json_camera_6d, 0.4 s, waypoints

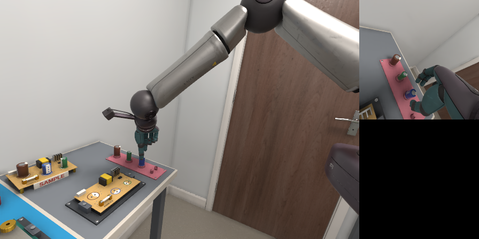R -134 116 642, -8 94 33, -11 -34 93, 43, tips 15 18 124, 24 76 125, 6 76 125, -10 40 66, -22 39 60. Camera 358, 12 -96 -26
{"arm": {"position": [-0.134, 0.116, 0.642], "rotation": [-0.991, -0.033, -0.133, -0.114, -0.342, 0.933], "gripper": 0.043, "thumb": [0.015, 0.018, 0.124], "index": [0.024, 0.076, 0.125], "middle": [0.006, 0.076, 0.125], "ring": [-0.010, 0.040, 0.066], "little": [-0.022, 0.039, 0.060]}}

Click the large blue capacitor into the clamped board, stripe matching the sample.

{"arm": {"position": [-0.136, 0.137, 0.647], "rotation": [-0.990, -0.032, -0.134, -0.115, -0.343, 0.932], "gripper": 0.019, "thumb": [0.015, 0.030, 0.124], "index": [0.024, 0.063, 0.125], "middle": [0.006, 0.065, 0.125], "ring": [-0.010, 0.040, 0.066], "little": [-0.021, 0.039, 0.060]}}
